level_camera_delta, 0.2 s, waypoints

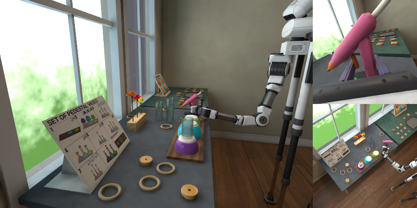R 290 401 1433, -22 7 97, 98 0 22, 52. Base. Camera 1255, 0 26 97, 100 0 0

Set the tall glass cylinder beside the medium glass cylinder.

R499503500500500500517 B500500500
